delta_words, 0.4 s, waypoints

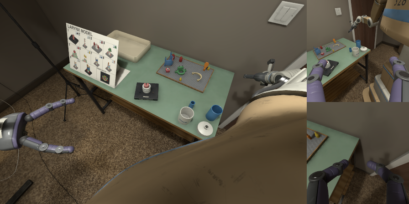R 573 540 518, 11 71 70, 99 0 -16, 37, tips 0 -27 146, 0 26 146. L -236 325 137, 92 28 29, 29 4 -96, 126, tips 0 75 146, 0 -74 147. Base. Camera 667, 0 84 54, 100 0 0

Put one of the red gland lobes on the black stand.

R right 0t500500500i500500500 L right 0 B535505532
